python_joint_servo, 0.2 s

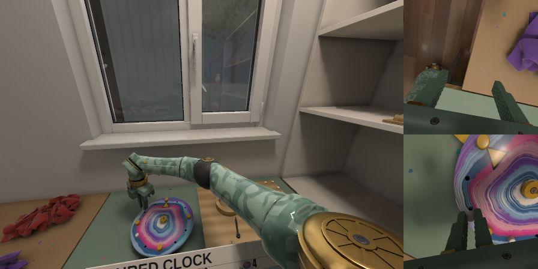R joints 88 25 -82 54 -133 103 75, 645 -235 79, 0 0 -100, -98 -20 0, 12. L joints 92 44 -72 79 124 -124 -52, 585 306 182, 0 0 -100, 78 -63 -1, 70. Torso joints 259. Base. Camera 161 -70 574, 62 -70 -35, -75 -66 0
right.servo_j([1.542, 0.433, -1.429, 0.935, -2.318, 1.792, 1.309])
right.gripper.move(0.012)
left.servo_j([1.602, 0.763, -1.263, 1.377, 2.173, -2.168, -0.911])
left.gripper.move(0.070)
torso.move(0.259)
base.move(0.000, 0.000, 0.000)

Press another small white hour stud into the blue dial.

right.servo_j([1.526, 0.425, -1.426, 0.921, -2.319, 1.774, 1.312])
right.gripper.move(0.007)
